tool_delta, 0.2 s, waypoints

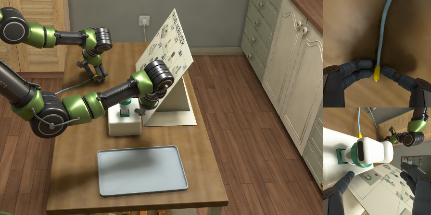R -37 836 1208, -33 48 81, -8 -87 49, 104, tips 0 -61 146, 12 60 147, -12 60 147. L -229 982 1514, 4 100 6, -75 -1 66, 18, tips 0 17 127, 12 -18 128, -12 -18 129. Base. Camera 980, 4 59 80, 100 -6 0

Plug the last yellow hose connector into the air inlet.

R500500501500500500501t500500500i500500500m500500500 L500500502500500500508t500506504i500497503m500498501
